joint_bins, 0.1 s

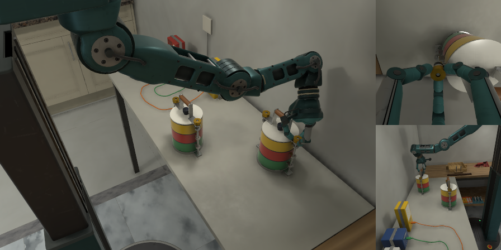R joints 1 53 39 -38 -106 -74, 608 -75 178, 0 0 -100, 40 92 0, 23, tips 0 -21 151, 17 10 152, -16 10 152. Torso joints 836. Base. Camera 8 -565 860, 30 69 -66, 90 -43 -4

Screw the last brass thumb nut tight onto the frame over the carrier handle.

127 116 154 121 131 101 43 128 128 128 128 129 128 128 129 128 128 128 128 128
